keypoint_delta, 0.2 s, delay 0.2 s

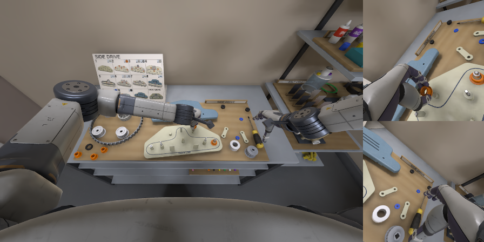R 359 514 326, 0 100 0, 0 0 100, 96, tips 15 -12 123, 21 106 124, 4 106 125, -13 107 122, -28 104 102. L 66 575 387, 1 100 0, -43 0 -90, 18, tips 15 -29 124, 23 -61 125, 6 -63 125, -10 -43 56, -22 -42 51. Base. Head 0 54. Camera 676, 0 81 58, 100 0 0

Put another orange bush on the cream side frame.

R500500500 L502531491507499517494499490t501484496i499507498m500508497r500500500l500500500 B500500500 E499500
